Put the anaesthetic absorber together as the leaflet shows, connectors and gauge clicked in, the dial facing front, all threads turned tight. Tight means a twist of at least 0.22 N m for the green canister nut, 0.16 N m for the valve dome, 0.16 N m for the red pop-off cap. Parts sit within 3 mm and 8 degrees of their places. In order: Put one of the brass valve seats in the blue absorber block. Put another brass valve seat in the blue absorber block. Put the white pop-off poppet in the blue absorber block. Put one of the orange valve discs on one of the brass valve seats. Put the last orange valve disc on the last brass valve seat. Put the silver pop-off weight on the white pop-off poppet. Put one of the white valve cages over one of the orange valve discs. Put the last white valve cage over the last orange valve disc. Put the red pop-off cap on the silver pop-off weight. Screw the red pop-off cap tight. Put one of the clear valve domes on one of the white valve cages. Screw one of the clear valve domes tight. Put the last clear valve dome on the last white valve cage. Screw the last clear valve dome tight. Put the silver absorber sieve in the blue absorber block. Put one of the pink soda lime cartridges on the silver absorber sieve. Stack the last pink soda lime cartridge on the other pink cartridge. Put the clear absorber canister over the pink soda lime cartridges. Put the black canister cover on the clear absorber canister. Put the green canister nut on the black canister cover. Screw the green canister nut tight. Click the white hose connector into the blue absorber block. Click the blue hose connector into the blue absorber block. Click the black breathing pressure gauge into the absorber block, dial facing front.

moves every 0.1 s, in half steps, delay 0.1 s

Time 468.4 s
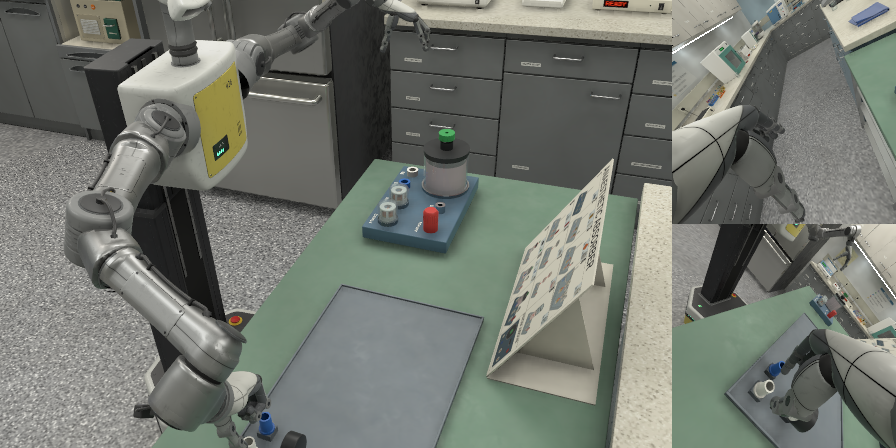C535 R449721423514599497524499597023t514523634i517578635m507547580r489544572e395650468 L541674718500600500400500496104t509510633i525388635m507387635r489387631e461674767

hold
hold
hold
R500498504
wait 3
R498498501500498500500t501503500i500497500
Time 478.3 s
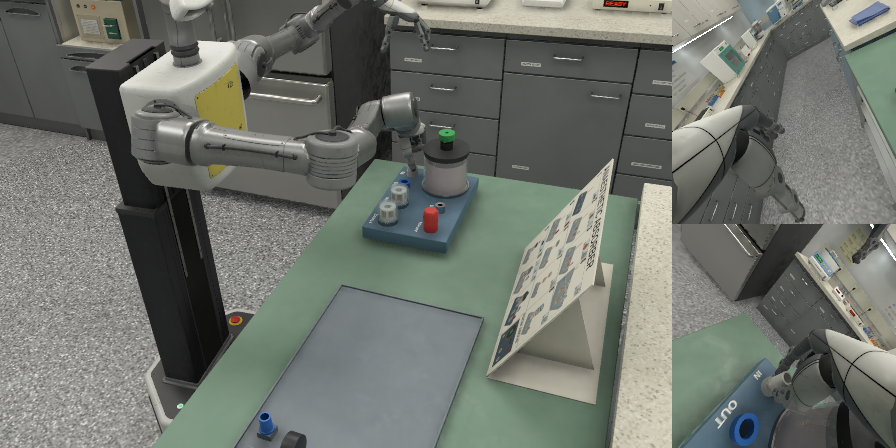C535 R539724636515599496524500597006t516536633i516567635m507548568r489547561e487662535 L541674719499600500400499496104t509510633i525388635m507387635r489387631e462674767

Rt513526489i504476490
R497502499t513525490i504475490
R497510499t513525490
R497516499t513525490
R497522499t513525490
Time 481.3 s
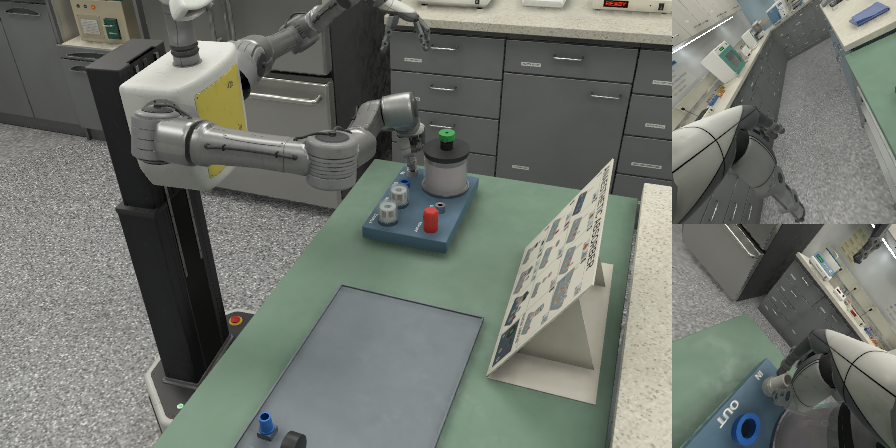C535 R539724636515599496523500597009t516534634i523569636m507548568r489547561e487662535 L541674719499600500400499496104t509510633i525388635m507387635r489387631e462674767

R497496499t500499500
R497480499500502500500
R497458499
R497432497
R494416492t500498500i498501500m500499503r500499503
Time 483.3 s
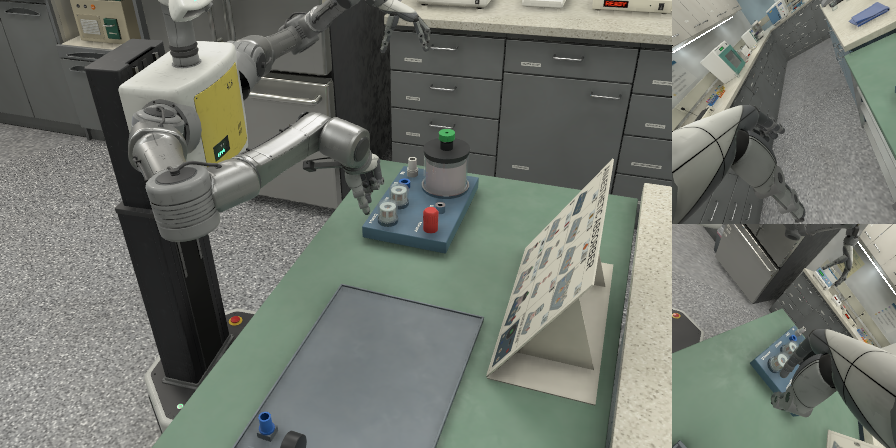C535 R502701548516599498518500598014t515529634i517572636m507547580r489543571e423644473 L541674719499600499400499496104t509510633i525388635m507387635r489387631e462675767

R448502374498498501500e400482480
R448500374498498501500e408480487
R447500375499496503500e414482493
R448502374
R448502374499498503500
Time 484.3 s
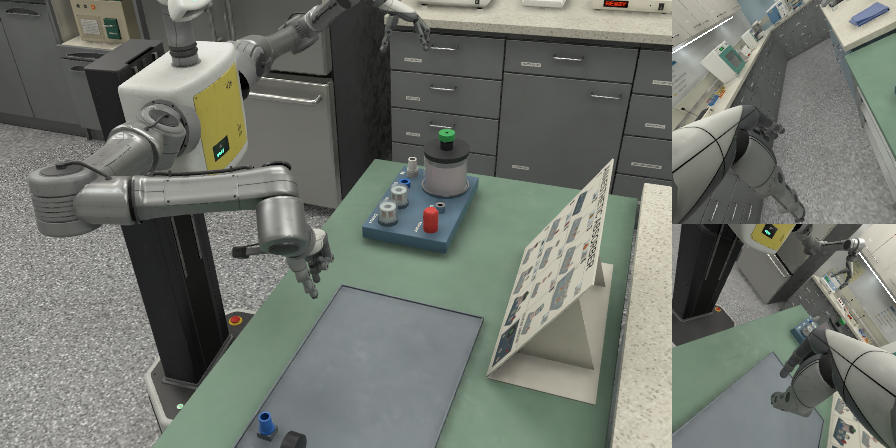C535 R474701481516599499513499599014t515529634i517572636m507547580r489543571e384637471 L541674719500600500400499496104t509510633i525388635m507387635r489387631e462675767

R448502374496498502500
R448502374496498502500e504504498
R447502377e515506496
R450504382499498503500
R453512390
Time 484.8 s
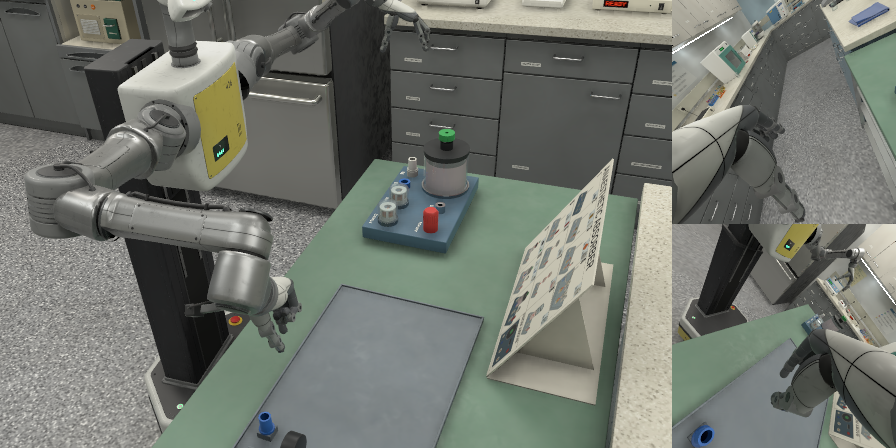C535 R461701448516599499510499599014t515529634i517572636m507547580r489544571e384638470 L541674719500600500400500496104t509510633i525388635m507387635r489387631e462674767

R465536417497498503500
R476560449
R485570476
R495564493
R498550501
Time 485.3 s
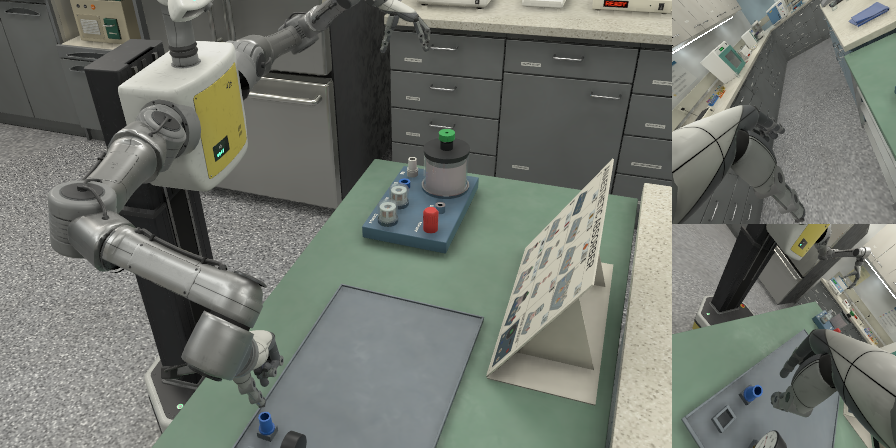C535 R455716435515599499509499600014t515529634i517572636m507547580r489543571e390646468 L541674718500600500400499496104t509510633i525388635m507387635r489387631e462674767

R496536502
R496518502
R498504501
R498498501
hold
R498502501
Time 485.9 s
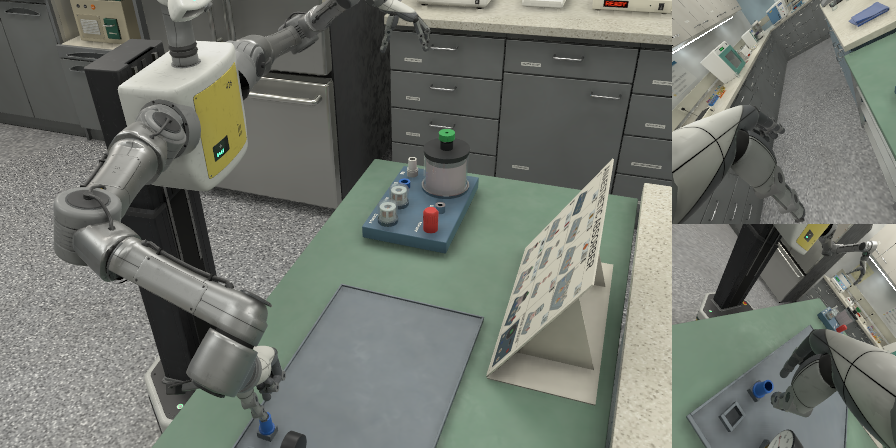C535 R455721435514599498510500600014t515529634i517572636m507547580r489543571e391648468 L541674719499600500400499496104t509510633i525388635m507387635r489387631e462674767

R494518502499500498500
R492536506e504506498
R493542503
R496538502
R499532503
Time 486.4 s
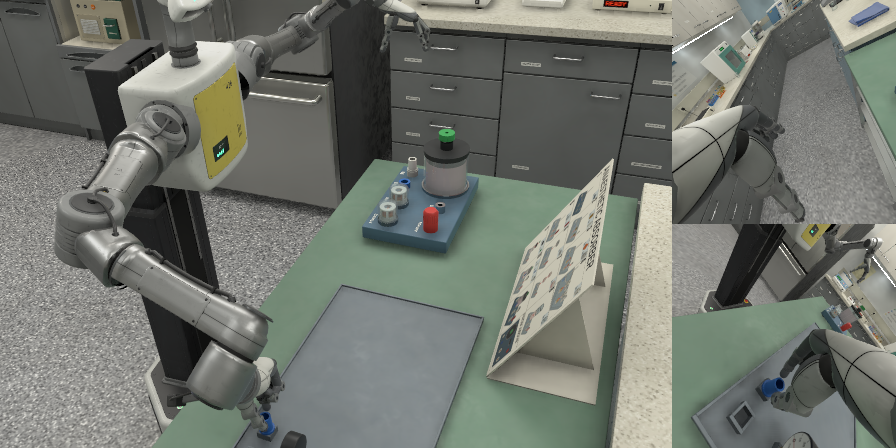C535 R454730436515599498510500600014t515529634i517572636m507547580r489544571e392650468 L541674719499600500400499496104t509510633i525388635m507387635r489387631e462674767

R499524503
R498510501
hold
hold
Rt501502500i500498500
Rt501506500i500495500
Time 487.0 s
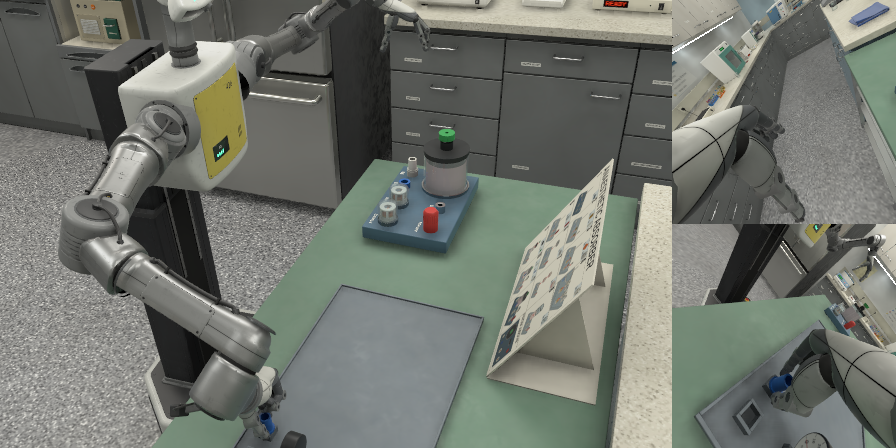C535 R454733436515599498510500600014t515530634i517571636m507547580r489544571e392652468 L541674719500600500400500496104t509510633i525388635m507387635r489387631e462675767

Ri500494500
Rt501505500i500494500
Rt501505498i501494498
Rt501515495i502484494m500500497r500500498
Rt503526490i505475489r500500497
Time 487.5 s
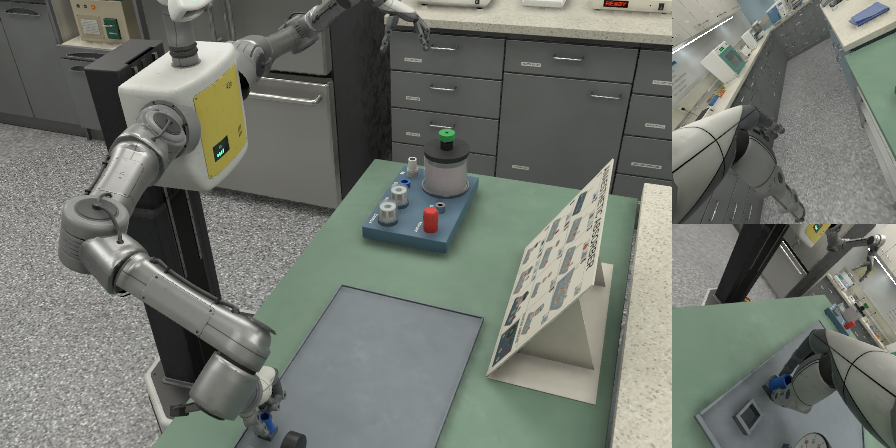C535 R454733436515599498510500600007t516534634i517567635m507547580r489544571e392652468 L541674719500600500400499496104t509510633i525388635m507387635r489387631e462674767

Rt503529489i505473489m500500496r500500497
R496494502t503528489m500500497r500500497
R496468502t503527489m500500497r500500497
R498438501t503527490m500500497r500500497
R499412503t503527490m500500497r500500497
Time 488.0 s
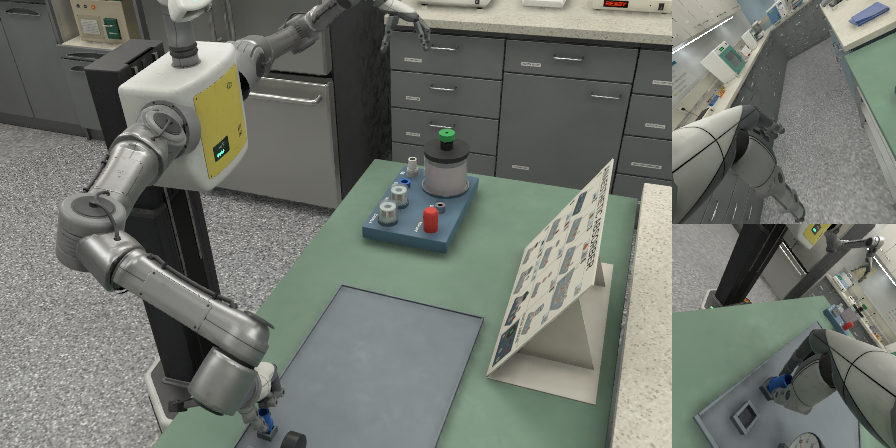C535 R454726436515599498510501600006t516535634i517566635m507547574r489544565e390649468 L541674718500600500400499496104t509510633i525388635m507387635r489387631e462674767

R502402510502500499500t503527489m500500497r500501497
R514416538t503527489m500500497r500501497
R525442568t503527489m500500497
R533468588t503527489m500500497r500501498
R537490597t503527489m500501497e489480505
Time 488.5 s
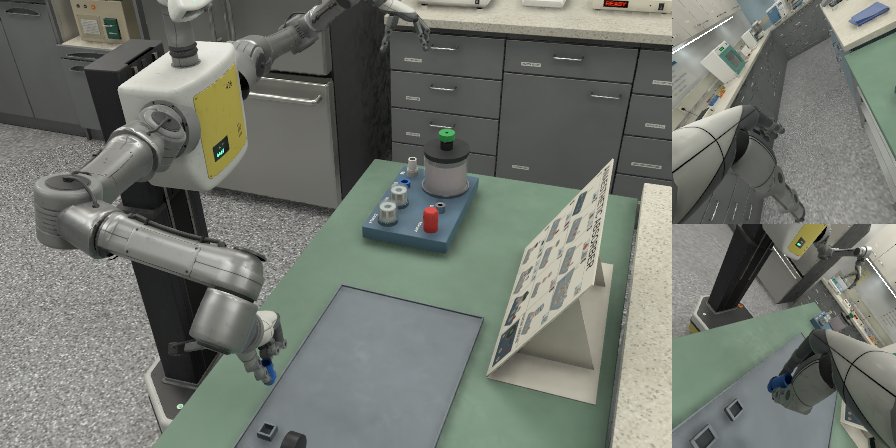C535 R459708448515599498510501600006t516535634i517566635m507548570r489545562e384640470 L541674719499600500400499496104t509510633i525388635m507387635r489387631e462674767

R541498600t503527489i505473488r500501499
R541498600t503526489r500501499
R539500601t502526490
R537500602t503527490
R537500602t503527490
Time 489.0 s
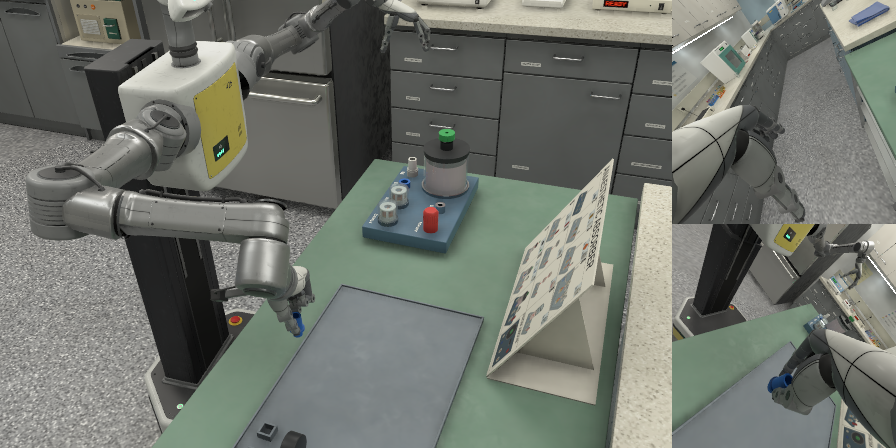C535 R471708475515599498510501600006t516535634i517566635m507549568r489546560e383638471 L541674719499600500400499496104t509510633i525388635m507387635r489387631e462674767

R539498601t503527490
R541498602t503527490i505474489e535506496
R541500602t503527489
R540500603t503527489
R539500601t503527489
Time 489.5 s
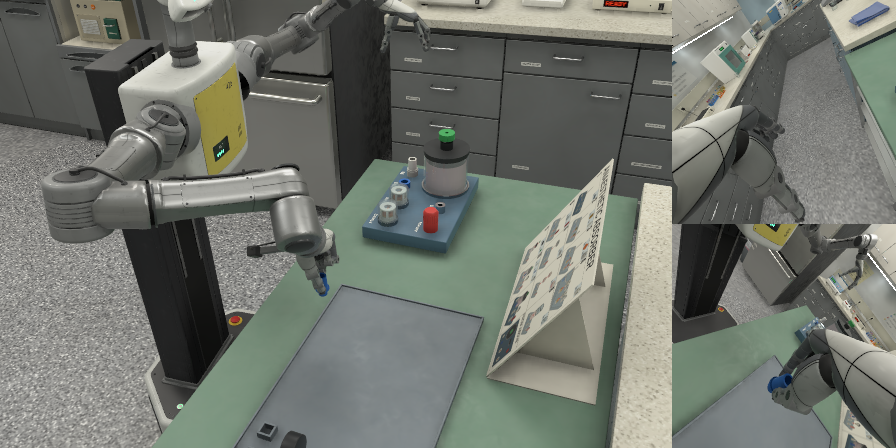C535 R482708503515599498510501600006t516535634i517566635m507549568r489546560e392640469 L541674719499600500400499496104t509510633i525388635m507387635r489387631e462674767

R539500601t503527490
R539500601t502527490
R539500601t502527490e569512503
R539498601t503527490
R540498603t503527490
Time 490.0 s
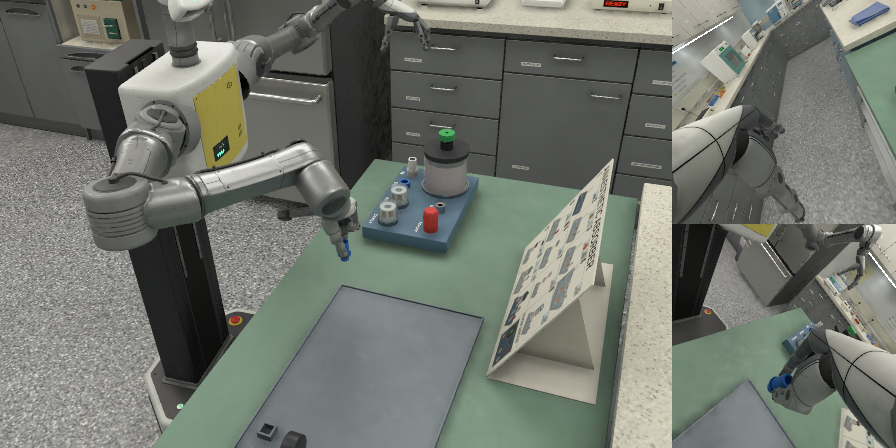C535 R494708530515599498510501600007t516535634i517566635m507549568r489546560e409644470 L541674719499600500400499496104t509510633i525388635m507387635r489387631e462674767

R540500603t503527489
R539500601t503527489
R539500601t502527489e590512527
R539500601t502527490e593510534
R539498601t502527490e593512541
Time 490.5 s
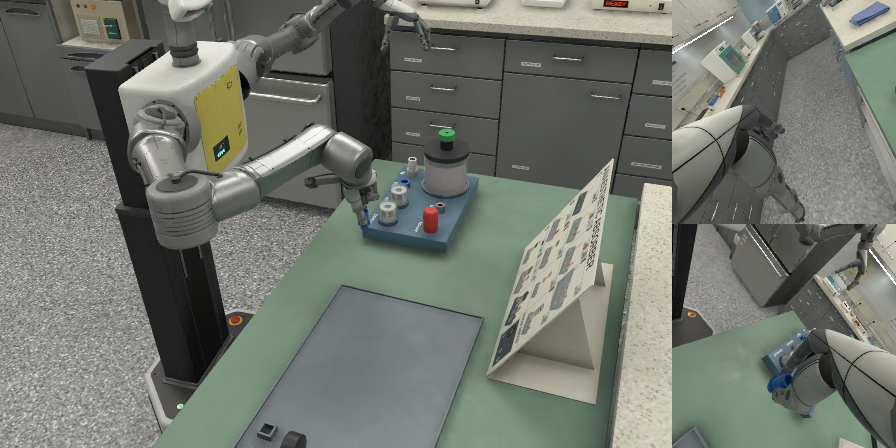C535 R505708557515599498510501600006t516535634i517566635m507549568r489546560e433648476 L541674719499600500400499496104t509510633i525388635m507387635r489387631e462674767

R537498602t502527490e591514546
R537500602t502527489e590510553
R539500601t502527489
R539500601t502527489
R539498601t502527490
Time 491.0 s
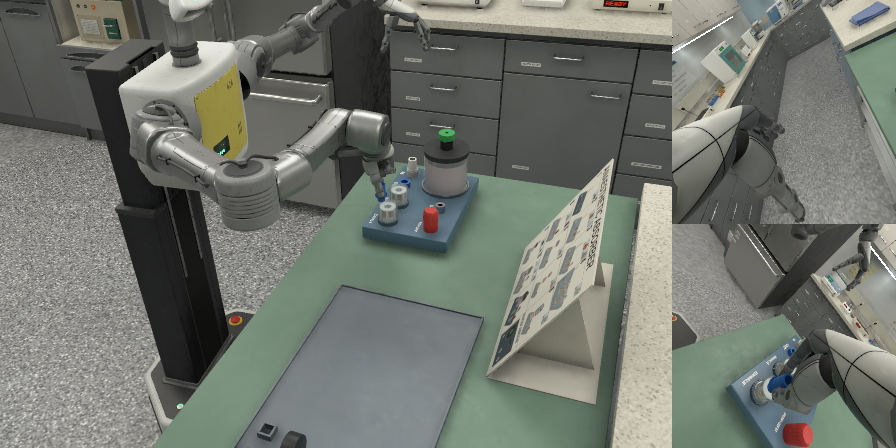C535 R517708585515599498510501600006t516535634i517566635m507549568r489546560e457650491 L541674719499600500400499496104t509510633i525388635m507387635r489387631e462674767

R538500599t502527490
R539500601t502527490e574504581
R538500599t502527489
R536502594t502527489
R531510582t502527489
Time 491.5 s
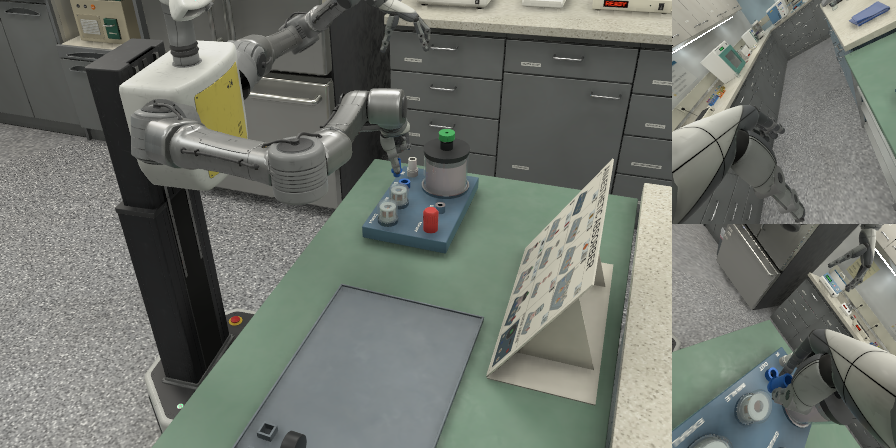C535 R528708611515599498510501600006t516535634i517566635m507549568r489546560e476651512 L541674719499600500400499496104t509510633i525388635m507387635r489387631e462674767

R522526562t502527490
R513540540t502527490
R506542519t502527490
R501536506t502527489
R497520499t502527489
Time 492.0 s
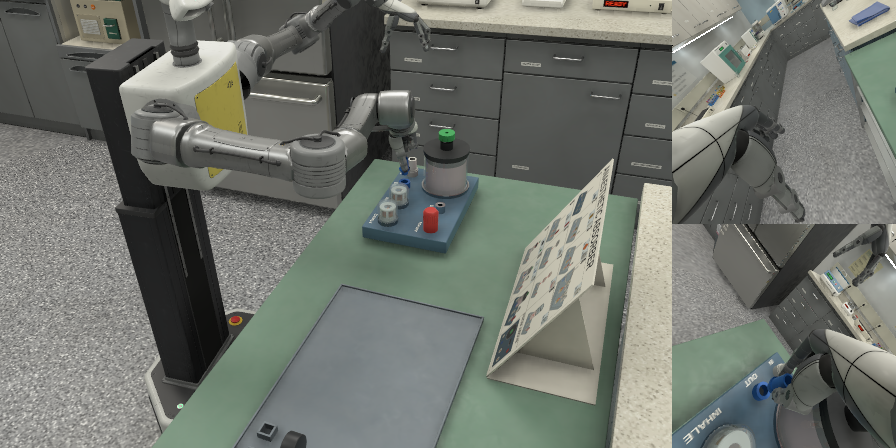C535 R532717621515599498510500600007t516535634i517566635m507549568r489546560e481658521 L541674719499600500400499496104t509510633i525388635m507387635r489387631e462674767

Rt502527489
Rt502527490
Rt502527490
Rt502527490
Rt502527489
Rt502527489
R497500497t502527489
Rt502527490
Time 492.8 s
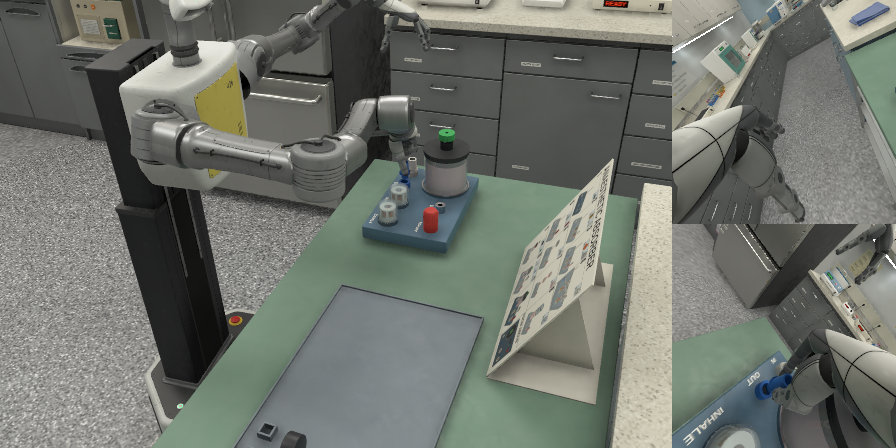C535 R532718621516599498510500600006t516535634i517566635m507549568r489546560e481659520 L541674719499600500400499496104t509510633i525388635m507387635r489387631e462674767

R497498497t502527490
Rt502527490
Rt502527489
R497500499t502527489
R496504500t502527489
R496506500t502527490
R497508499t502527490e502502504
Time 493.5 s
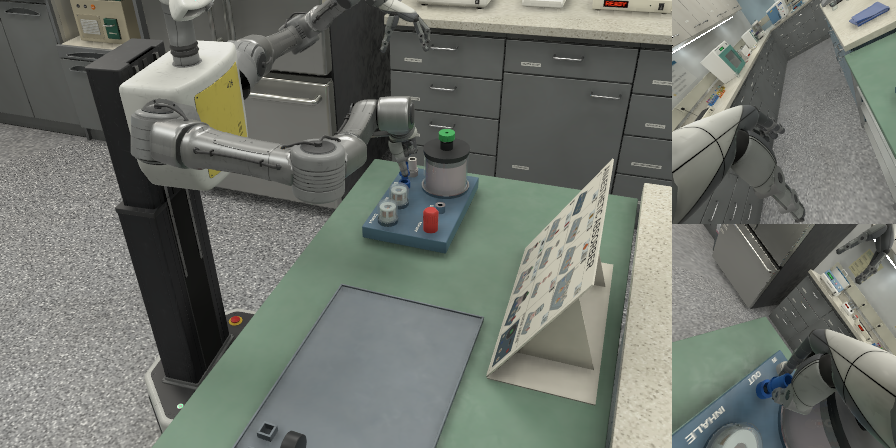C535 R532719621516599498510500600006t516535634i517566635m507549568r489546560e481660520 L541674719499600500400499496104t509510633i525388635m507387635r489387631e462674767

R497508499t502527490e502502504
R497508499t502527489e502506504
R497508497t502527489e501506502
R497508497t502527489
R497508499t502527490
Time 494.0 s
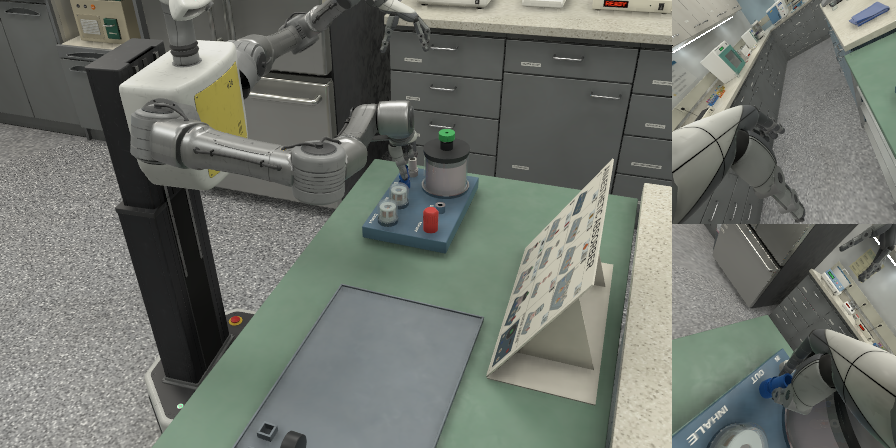C535 R532722621516599498510500600006t516535634i517566635m507549568r489546560e481660520 L541674719499600500400499496104t509510633i525388635m507387635r489387631e462674767

R497510499t502527490
R497508499t502527490
R497506499t502527489
R497508499t502527489
R497510497t502527489
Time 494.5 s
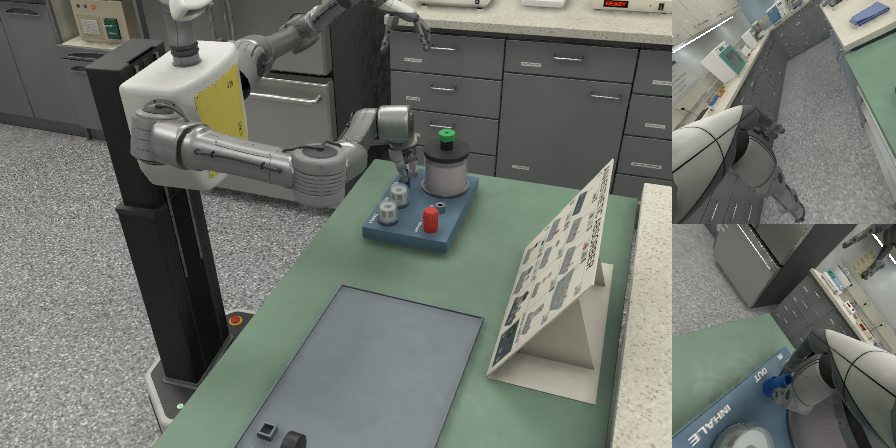C535 R532724621516599498510500600006t516535634i517566635m507549568r489546560e481662520 L541674719499600500400499496104t509510633i525388635m507387635r489387631e462674767

R497498499t502527490
R497498499t502527490
Rt502527490
Rt502527490
Rt502527489
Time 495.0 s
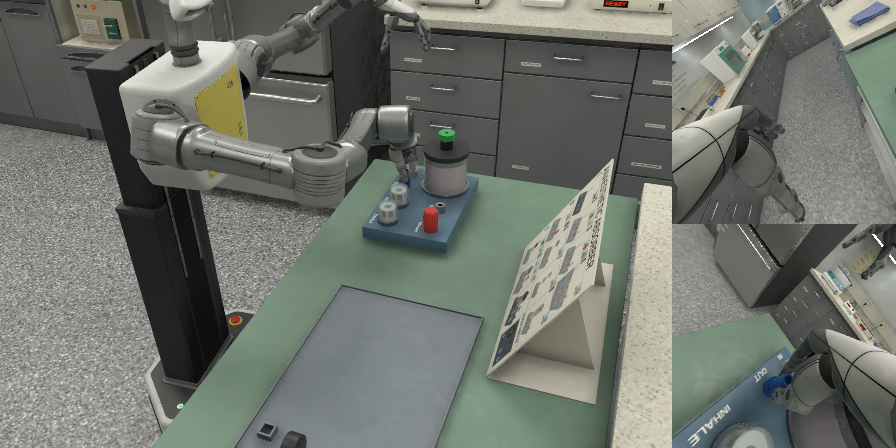C535 R532724621516599498510500600006t516535634i517566635m507549568r489546560e481662521 L541674719499600500400499496104t509510633i525388635m507387635r489387631e462674767

Rt502527489
Rt502527489
R497504497t502527490
R497512497t502527490
R497520499t502527490
R497526499t502527490
R497528497t503527489
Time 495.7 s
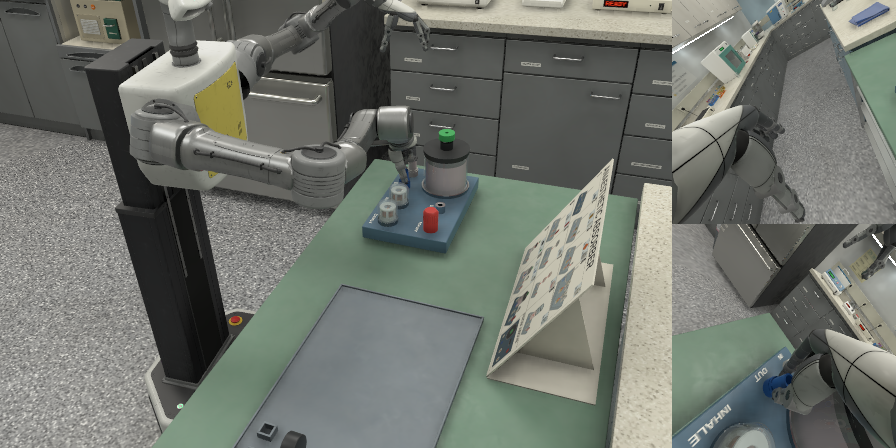C535 R532724621517599499510500600006t516535634i517566635m507549568r489546560e481663521 L540674719500600500400500496104t509510633i525388635m507387635r489387631e462674767

Rt503527489
R497514497t503527489
R497498497t503527490
R497494497t503527490
Rt503527490
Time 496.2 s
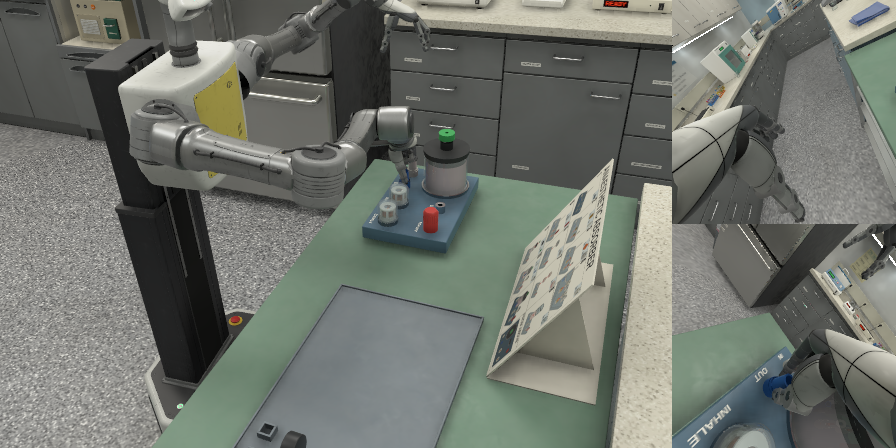C535 R532724621516599498510500600007t516535634i517566635m507549568r489546560e481662521 L541674719499600500400499496104t509510633i525388635m507387635r489387631e462674767

Rt503527490
Rt503527490
Rt502524491i504476490
R497496497500498500500t501511497i502489497
Rt500499500i501500500
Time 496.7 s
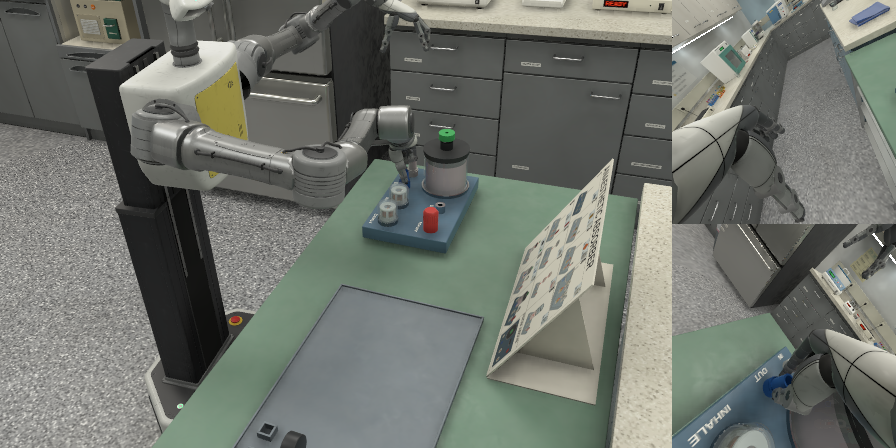C535 R532724621516599498509500600007t516535634i517567635m507549568r489546560e481662520 L541674719499600500400499496104t509510633i525388635m507387635r489387631e462674767

Ri500501500
Rt500499500
Rt500499500
Rt500498500i500500499
Rt499496500i500503500
Ri500503500
R496484500500502500500
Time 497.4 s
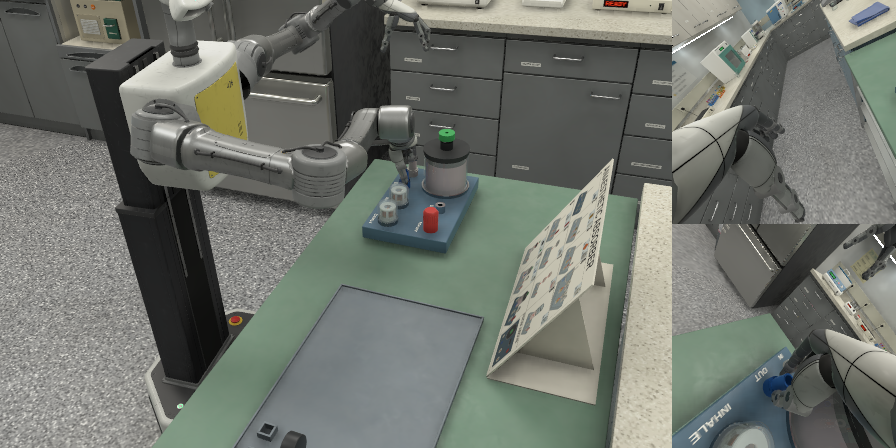C535 R532724621516599498509500600013t515531634i517571635m507549568r489546560e481662520 L541674719499600500400499496104t509510633i525388635m507387635r489387631e462674767

R496464500m500499505r500498505
R497438499m500499506r500497507
R498418494m499500508r500498509
R494420461t500499500m500497505e484448472
R490438420500502500500m500498504r500500504e464456441
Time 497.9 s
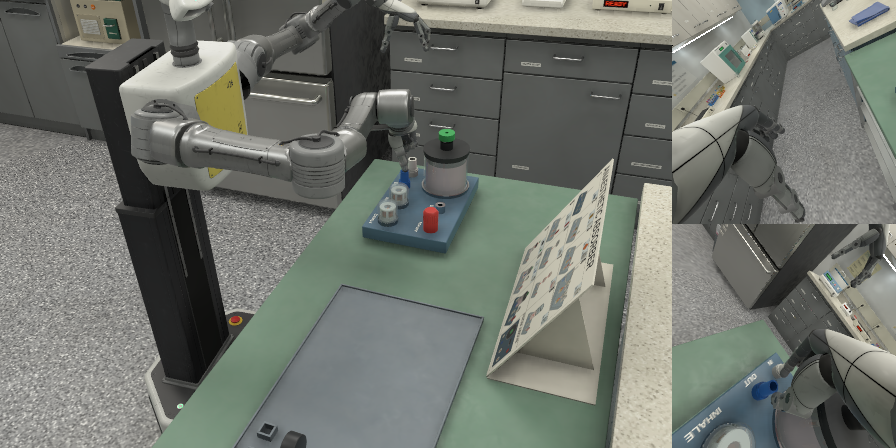C535 R532710620516599498510500600015t515529634i517573636m507548575r489543568e479652517 L541674719499600500400499496104t509510633i525388635m507387635r489387631e462674767

R488462385501514502500m500499504
R487486368500528504500m500501502
R484498366500534504500m500501502r500500501
R482500366500536504500e418492415
R480502367500536504500m500501501e416488425
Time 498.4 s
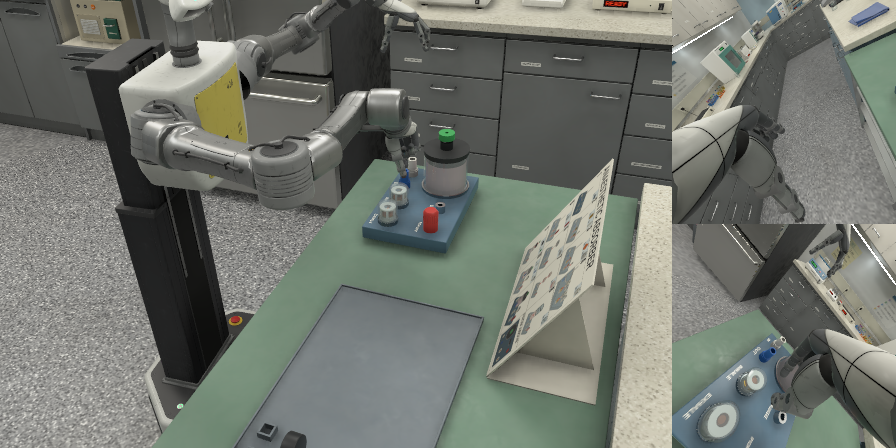C535 R528703588514599496530500595015t515529634i517573636m507546579r489543571e460647493 L541674719499600500400499496104t509510633i525388635m507387635r489387631e462674767

R478502368500536504500e412490431
R476500367502536504500e409492439
R476498367501538502500
R471500367501538502500
R468500370502536504500
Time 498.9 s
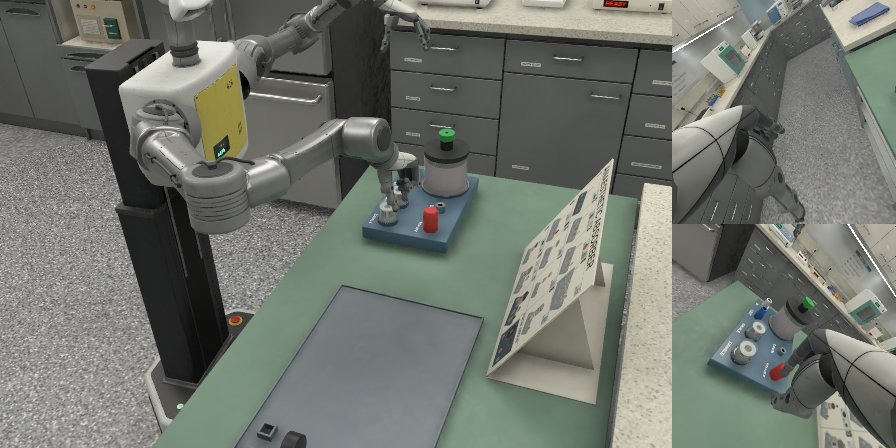C535 R522703551509599494561499579015t515529634i517573636m507547580r489543571e433645476 L541674719499600499400499496104t509510633i525388635m507387635r489387631e462675767

R468500370502536504500
R466500369500536504500e412482477
R462498370501536502500e412480483
R461498373501536502500e417484488
R458500372501536502500e423486494
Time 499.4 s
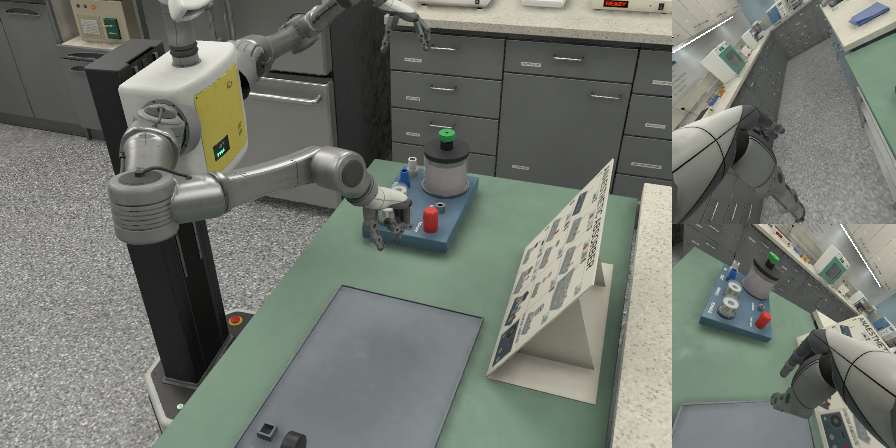C535 R512703515505600494585500553015t515529634i517573636m507547580r489543571e406641470 L541674719499600499400499496104t509510633i525388635m507387635r489387631e461675767

R458500372501536502500e428482498
R455500374501536502500
R451498375503536501500
R449498376503536501500
R447498377501536502500
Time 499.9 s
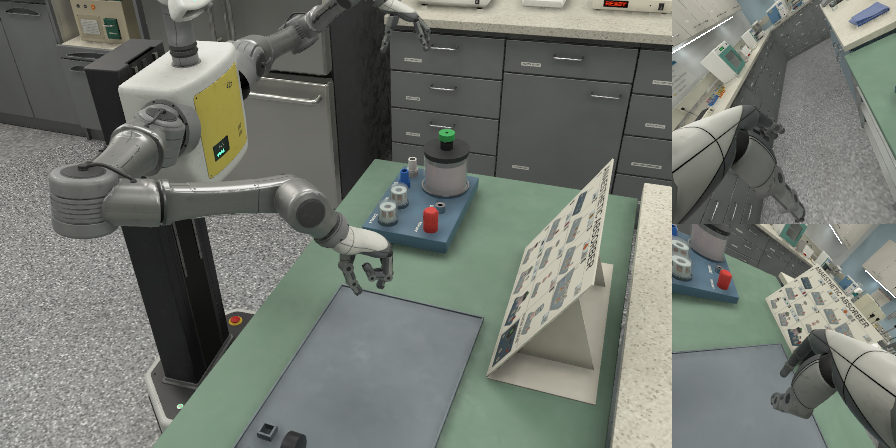C535 R500703480501600496598500521015t515529634i517573636m507547580r489543571e387636470 L541674719499600500400499496104t509510633i525388635m507387635r489387631e462675767

R446498378501536502500
R444498378502536499500
R443500381502536499500
R441498382500536500500
R440498384500534500500
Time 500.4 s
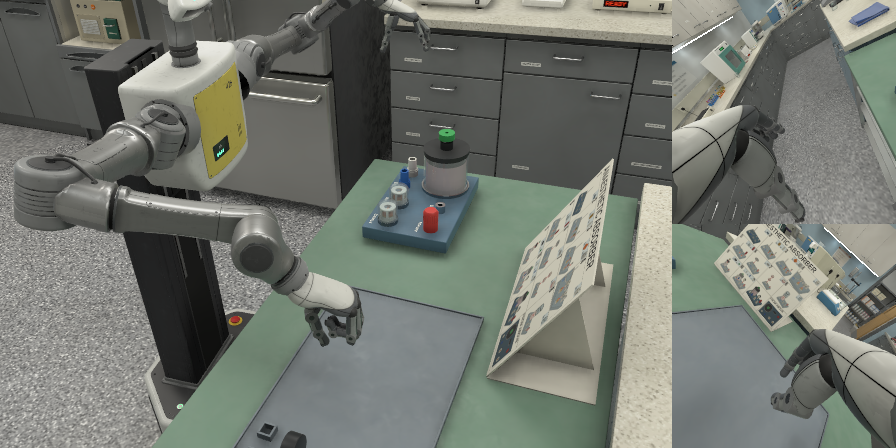C535 R484703447500600498599500487015t515529634i517573636m507547580r489543571e376633473 L541674719500600500400499496104t509510633i525388635m507387635r489387631e462674767

R438498391503534501500
R442500401502532499500
R450504413500528500500
R460516432500518500500
R472534455
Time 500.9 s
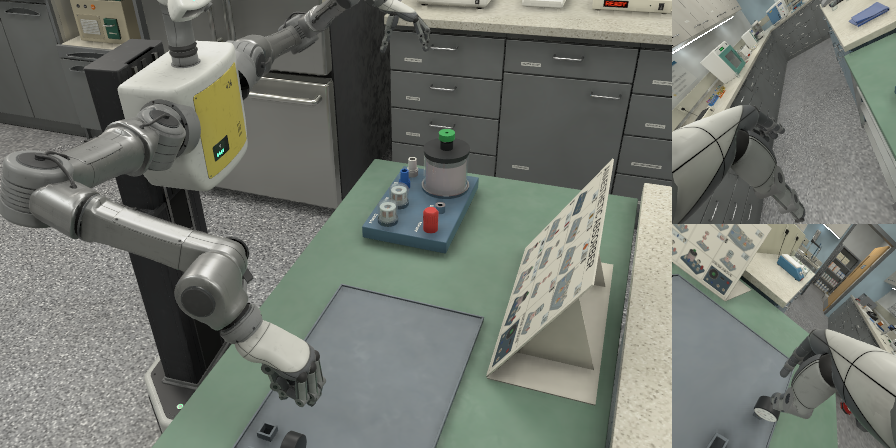C535 R469704419500600501591500459015t515529634i517573636m507547580r489543571e373633473 L541674719500600500400500496104t509510633i525388635m507387635r489387631e462674767

R485540476498502501500
R492538491
R497524499
hold
hold
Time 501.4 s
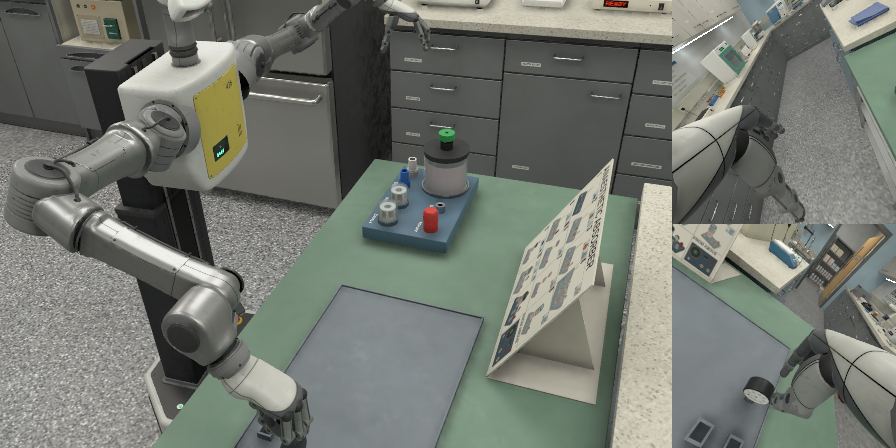C535 R466713414500600501591500458015t515529634i517573636m507547580r489543571e375636472 L541674718500600500400499496104t509510633i525388635m507387635r489387631e462674767

hold
hold
hold
R500498504
hold
hold
